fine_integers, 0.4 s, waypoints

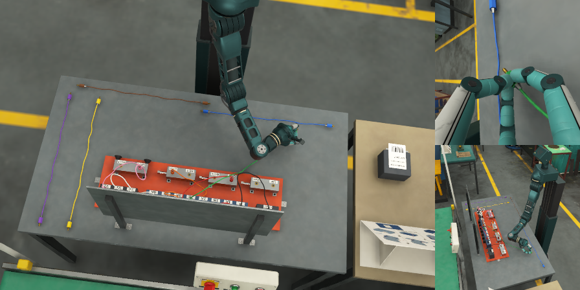R 230 352 49, -53 53 -66, 47 -46 -75, 1, tips 0 0 148, 11 7 151, -11 7 151. Base. Camera 1131 0 1927, -39 1 -92, -11 99 6
23000,35245,4863,-21426,-8962,3989,103,0,13,14779,1150,664,15076,-1129,652,15086,0,0,0

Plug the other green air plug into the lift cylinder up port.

30430,32124,11034,-25874,-10736,1974,1757,0,1497,13718,-1504,-902,12997,1534,-919,13002,16,0,-3
